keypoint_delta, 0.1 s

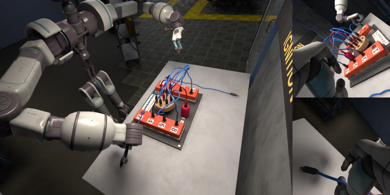R -225 740 385, 7 98 18, -91 -1 41, 7, tips 24 39 134, 26 78 135, 9 54 93. L 178 566 1004, 25 90 -36, 29 29 91, 6, tips 24 -39 133, 26 -77 135, 9 -54 93. Base. Camera 807, -10 70 70, 99 14 0

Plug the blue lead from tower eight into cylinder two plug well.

R501506498500500500500501499t500500499i500500500m500500500 L500500500499498496501501504t500500500i500500500m500500500 B500500500
